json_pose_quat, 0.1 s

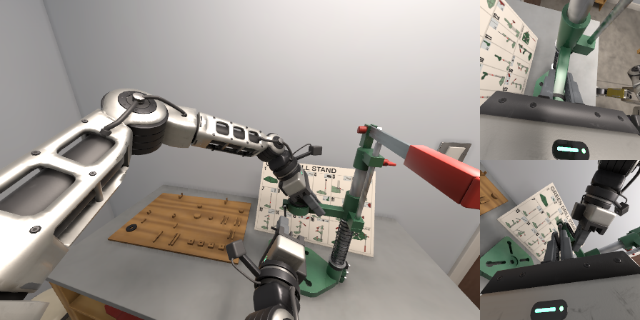R 446 58 237, 100 9 2, 1 -30 95, 4. L 537 -21 243, 7 -66 -74, -100 -9 -1, 20. Base. Head 22 20. Camera 126 36 510, 87 36 -34, 38 -92 0
{"right": {"position": [0.446, 0.058, 0.237], "rotation": [0.396, 0.547, 0.437, 0.594], "gripper": 0.004}, "left": {"position": [0.537, -0.021, 0.243], "rotation": [0.238, 0.688, -0.631, 0.267], "gripper": 0.020}, "base": [0.000, 0.000, 0.000], "head": [0.391, 0.351]}

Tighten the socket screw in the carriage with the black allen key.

{"right": {"position": [0.445, 0.058, 0.237], "rotation": [0.400, 0.545, 0.443, 0.589], "gripper": 0.000}, "left": {"rotation": [0.238, 0.689, -0.631, 0.265], "gripper": 0.000}}
